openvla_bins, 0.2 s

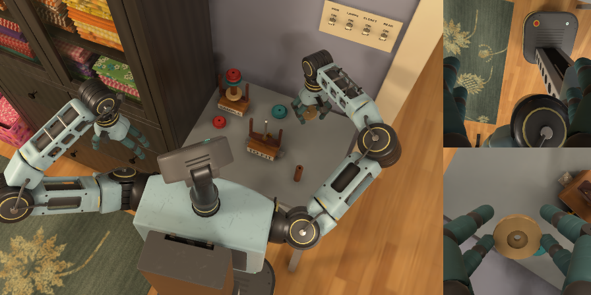R 285 -107 1426, 7 57 82, -97 24 -8, 45, tips 19 -31 131, 19 31 131, -19 34 131, -19 -34 131. L -271 -7 1198, 4 48 87, 97 19 -15, 112, tips 19 66 131, 19 -66 131, -19 -66 131, -19 66 131. Base. Camera 1361, -4 -48 -88

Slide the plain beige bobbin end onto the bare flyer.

117 128 117 129 153 174 105 128 128 128 128 128 128 128 127 128 128 129 128 128 128 128 128 128 128 255 128 128 128 128 128 128 128 128 128 128 128 128 128 128 128
